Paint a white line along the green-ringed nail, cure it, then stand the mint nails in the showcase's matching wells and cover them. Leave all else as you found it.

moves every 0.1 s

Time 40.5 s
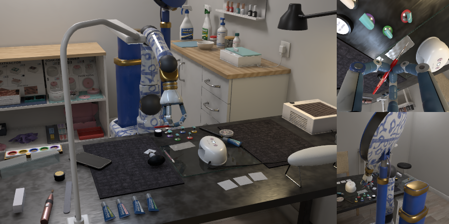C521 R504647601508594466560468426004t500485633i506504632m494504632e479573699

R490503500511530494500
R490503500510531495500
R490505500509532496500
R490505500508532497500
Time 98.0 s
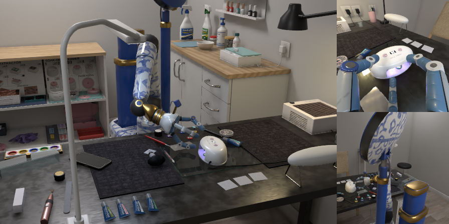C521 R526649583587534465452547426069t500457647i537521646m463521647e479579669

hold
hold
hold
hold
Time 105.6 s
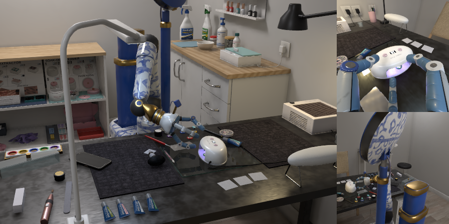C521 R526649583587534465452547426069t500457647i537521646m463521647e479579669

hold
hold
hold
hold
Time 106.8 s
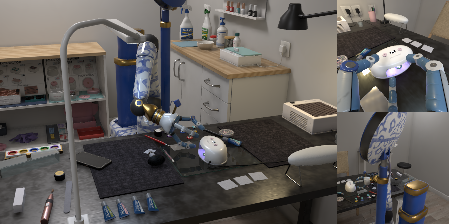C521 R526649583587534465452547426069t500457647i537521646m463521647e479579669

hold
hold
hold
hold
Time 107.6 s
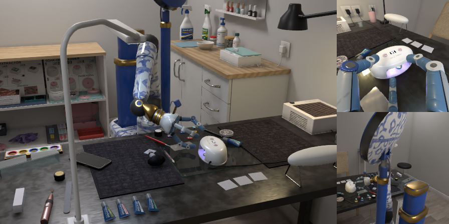C521 R526649583587534465452547426069t500457647i537521646m463521647e479579669

hold
hold
hold
hold
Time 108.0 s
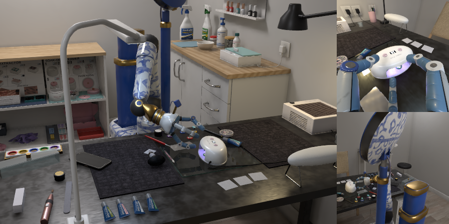C521 R526649583587534465452547426069t500457647i537521646m463521647e479579669

hold
hold
hold
hold
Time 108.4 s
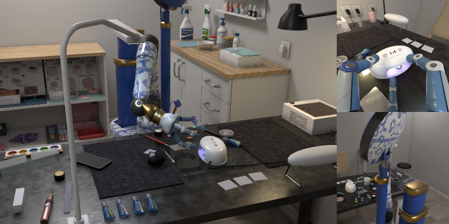C521 R526649583587534465452547426069t500457647i537521646m463521647e479579669

hold
hold
hold
hold
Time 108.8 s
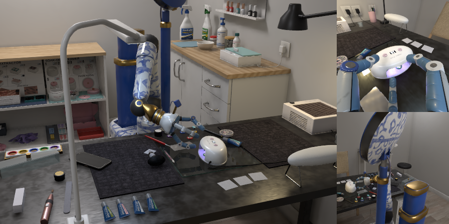C521 R526649583587534465452547426069t500457647i537521646m463521647e479579669

hold
hold
hold
hold
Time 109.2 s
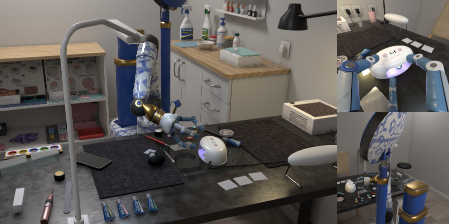C521 R526649583587534465452547426069t500457647i537521646m463521647e479579669

hold
hold
hold
hold
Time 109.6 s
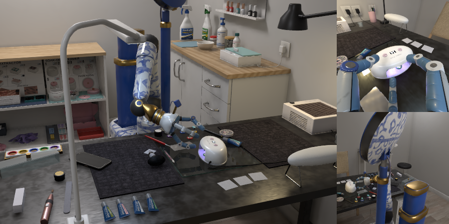C521 R526649583587534465452547426069t500457647i537521646m463521647e479579669

hold
hold
hold
hold
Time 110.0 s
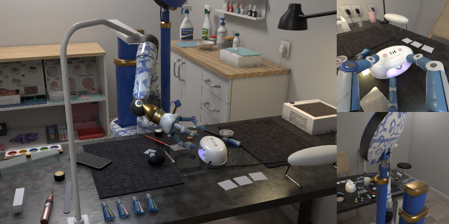C521 R526649583587534465452547426069t500457647i537521646m463521647e479579669

hold
hold
hold
hold
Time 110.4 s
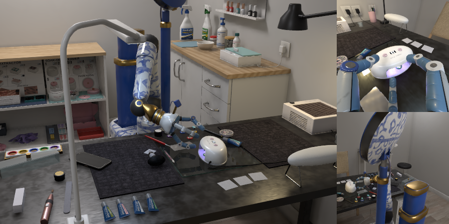C521 R526649583587534465452547426069t500457647i537521646m463521647e479579669

hold
hold
hold
hold
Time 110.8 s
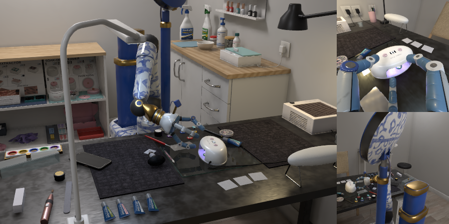C521 R526649583587534465452547426069t500457647i537521646m463521647e479579669

hold
hold
hold
hold
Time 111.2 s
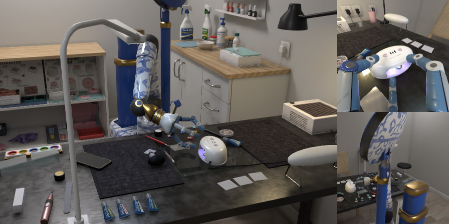C521 R526649583587534465452547426069t500457647i537521646m463521647e479579669

hold
hold
hold
hold
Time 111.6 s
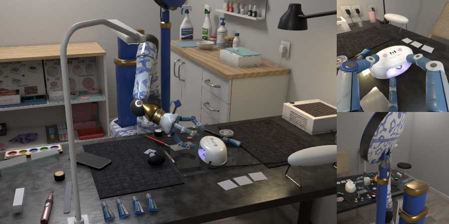C521 R526649583587534465452547426069t500457647i537521646m463521647e479579669

hold
hold
hold
hold
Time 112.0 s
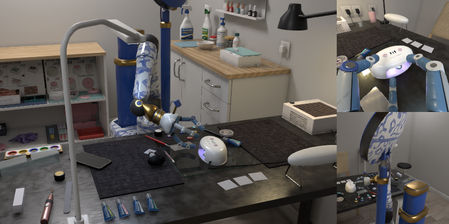C521 R526649583587534465452547426069t500457647i537521646m463521647e479579669

hold
hold
hold
hold
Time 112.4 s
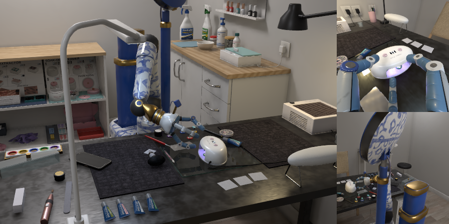C521 R526649583587534465452547426069t500457647i537521646m463521647e479579669

hold
hold
hold
hold
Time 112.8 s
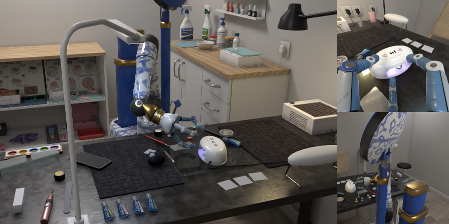C521 R526649583587534465452547426069t500457647i537521646m463521647e479579669

hold
hold
hold
hold
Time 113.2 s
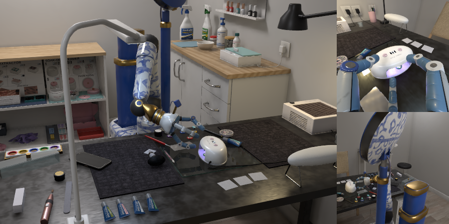C521 R526649583587534465452547426069t500457647i537521646m463521647e479579669

hold
hold
hold
hold
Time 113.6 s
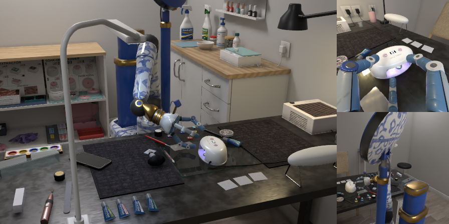C521 R526649583587534465452547426069t500457647i537521646m463521647e479579669

hold
hold
hold
hold
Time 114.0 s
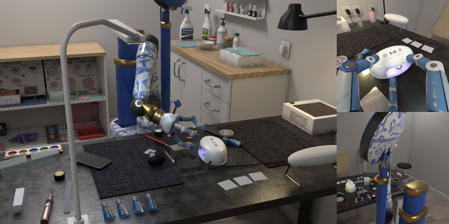C521 R526649583587534465452547426069t500457647i537521646m463521647e479579669

hold
hold
hold
hold
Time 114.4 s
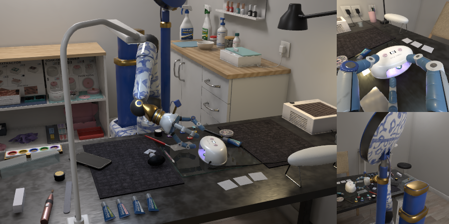C521 R526649583587534465452547426069t500457647i537521646m463521647e479579669

hold
hold
hold
hold
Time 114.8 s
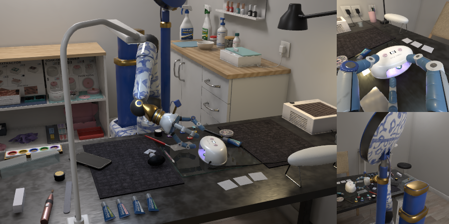C521 R526649583587534465452547426069t500457647i537521646m463521647e479579669

hold
hold
hold
hold
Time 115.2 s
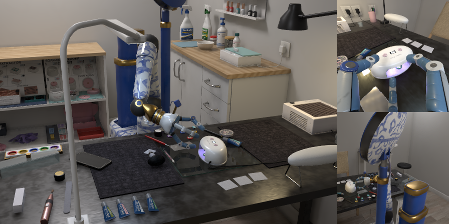C521 R526649583587534465452547426069t500457647i537521646m463521647e479579669

hold
hold
hold
hold
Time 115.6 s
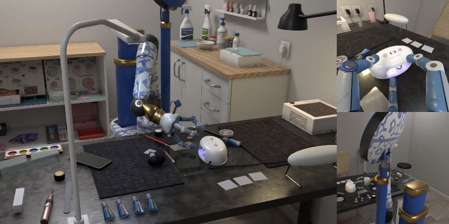C521 R526649583587534465452547426069t500457647i537521646m463521647e479579669

hold
hold
hold
hold
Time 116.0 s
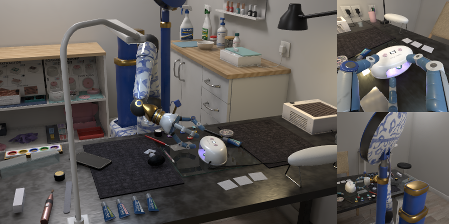C521 R526649583587534465452547426069t500457647i537521646m463521647e479579669

hold
hold
hold
hold
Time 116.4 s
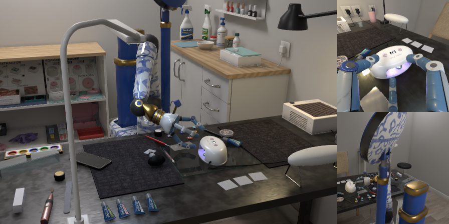C521 R526649583587534465452547426069t500457647i537521646m463521647e479579669

hold
hold
hold
hold
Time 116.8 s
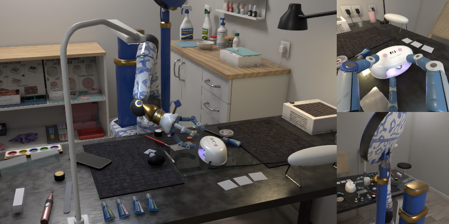C521 R526649583587534465452547426069t500457647i537521646m463521647e479579669

hold
hold
hold
hold
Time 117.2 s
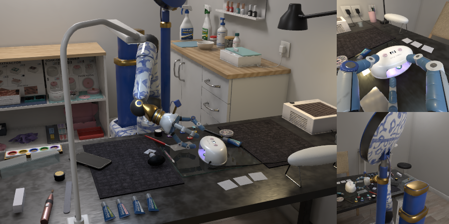C521 R526649583587534465452547426069t500457647i537521646m463521647e479579669

hold
hold
hold
hold
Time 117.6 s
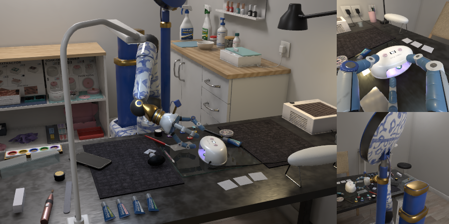C521 R526649583587534465452547426069t500457647i537521646m463521647e479579669

hold
hold
hold
hold
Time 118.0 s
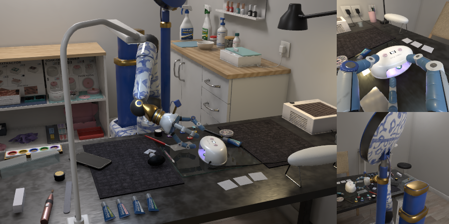C521 R526649583587534465452547426069t500457647i537521646m463521647e479579669

hold
hold
hold
hold
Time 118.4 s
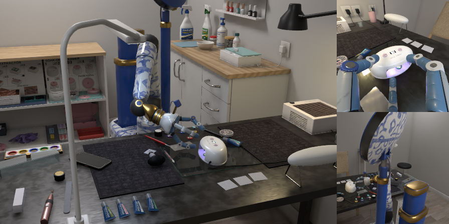C521 R526649583587534465452547426069t500457647i537521646m463521647e479579669

hold
hold
hold
hold
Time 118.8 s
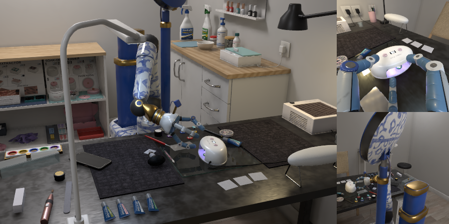C521 R526649583587534465452547426069t500457647i537521646m463521647e479579669

hold
hold
hold
hold
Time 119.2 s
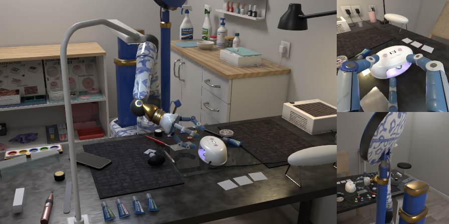C521 R526649583587534465452547426069t500457647i537521646m463521647e479579669

hold
hold
hold
hold
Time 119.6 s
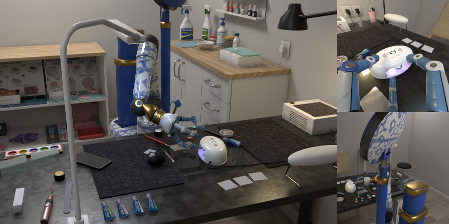C521 R526649583587534465452547426069t500457647i537521646m463521647e479579669

hold
hold
hold
hold
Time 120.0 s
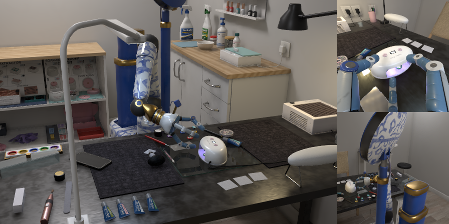C521 R526649583587534465452547426069t500457647i537521646m463521647e479579669

hold
hold
hold
hold
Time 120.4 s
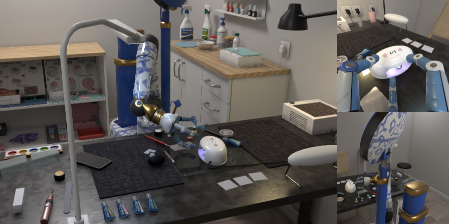C521 R526649583587534465452547426069t500457647i537521646m463521647e479579669

hold
hold
hold
hold
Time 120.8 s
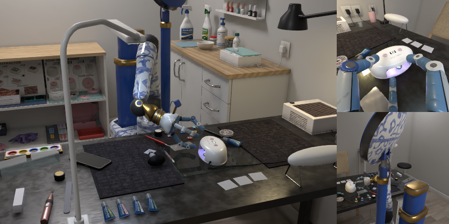C521 R526649583587534465452547426069t500457647i537521646m463521647e479579669

hold
hold
hold
hold
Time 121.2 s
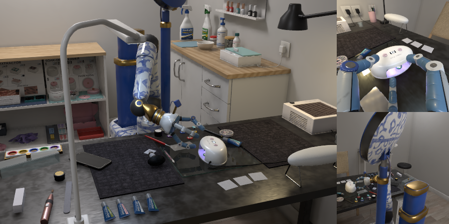C521 R526649583587534465452547426069t500457647i537521646m463521647e479579669

hold
hold
hold
hold
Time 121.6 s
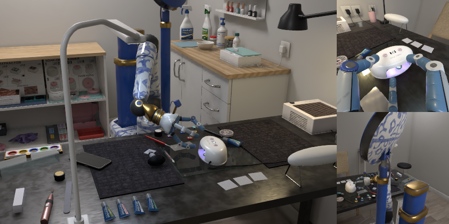C521 R526649583587534465452547426069t500457647i537521646m463521647e479579669

hold
hold
hold
hold
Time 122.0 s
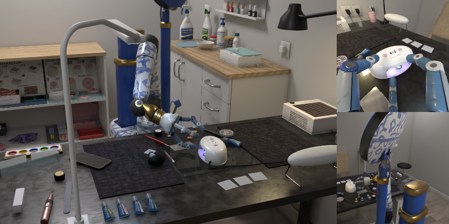C521 R526649583587534465452547426069t500457647i537521646m463521647e479579669

hold
hold
hold
hold
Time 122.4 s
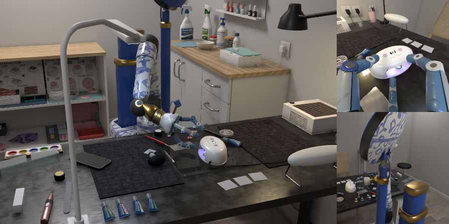C521 R526649583587534465452547426069t500457647i537521646m463521647e479579669

hold
hold
hold
hold
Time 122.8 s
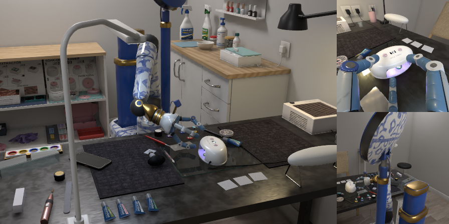C521 R526649583587534465452547426069t500457647i537521646m463521647e479579669

hold
hold
hold
hold
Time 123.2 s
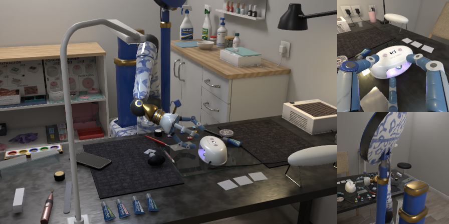C521 R526649583587534465452547426069t500457647i537521646m463521647e479579669

hold
hold
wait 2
R505501498
R510501496
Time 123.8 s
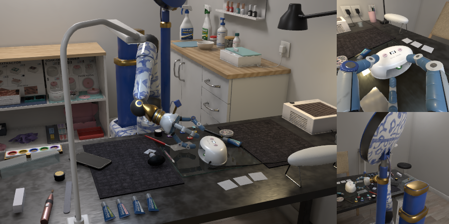C521 R527649583587534465452547426069t500457647i537521646m463521647e479579669

R514501495
R515500495
R514500495
R513500496
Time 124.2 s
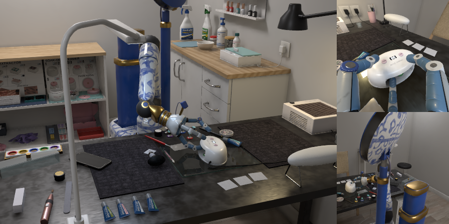C521 R533649580587534465452547426069t500457647i537521646m463521647e481580667

R513500496
R513500495
R513500495
R512500495500501500500
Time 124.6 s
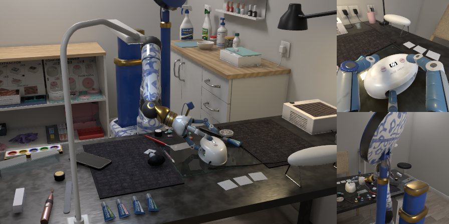C521 R539649578587534465452547426069t500457647i537521646m463521647e482580666

R507500495500504500500
R503499496500508500500
R500499496500513500500
R498500494500516500500
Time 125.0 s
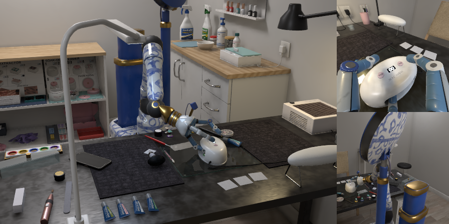C521 R540649576583534456444547432069t500457647i537521646m463521647e483579668

R495501494500515501500
R494501495500513501500
R492500496500511500500
R492500496500509500500
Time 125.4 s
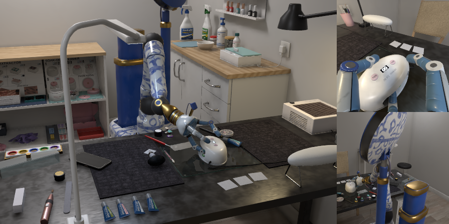C521 R538649573573534441432547444069t500457647i537521646m463521647e484578673

R492500495500507500500
R492501493500505500500
R492501493500504500500
R492500493
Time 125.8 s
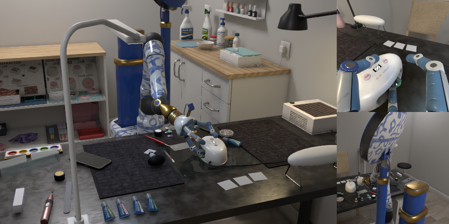C521 R534650570568534435428547450069t500457647i537521646m463521647e484577674

R492501493
R492501493500501500500
R493501493
R494501492
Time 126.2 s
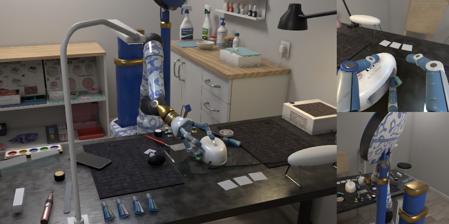C521 R531650568567534434427547451069t500457647i537521646m463521647e483578672

R495501491
R496501491
R496501491
R497501491
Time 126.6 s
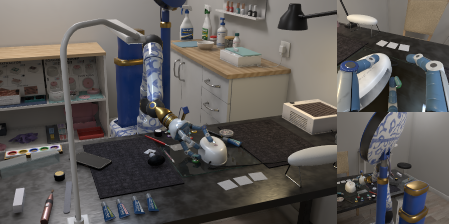C521 R529651563567534434427547451069t500457647i537521646m463521647e483579669

R498500492
R498500494
R498499500
R498499506
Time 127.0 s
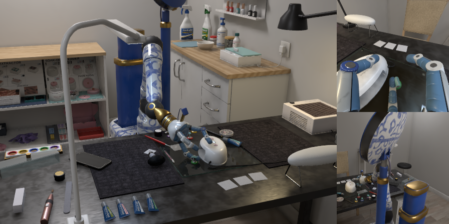C521 R528651561567534434427547451069t500457647i537521646m463521647e483580667

R497496509500498501500
R495494508501496502500
R491491505503493504500
R488489502505490506500
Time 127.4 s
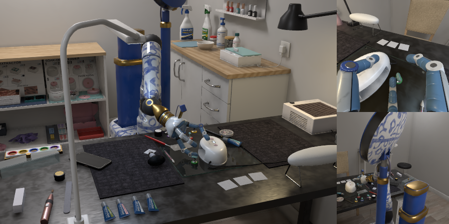C521 R526649565569538438428546447069t500457647i537521646m463521647e482579670

R487488501506488507500
R488489501505489507500
R491492500504492505500
R494495500503495503500
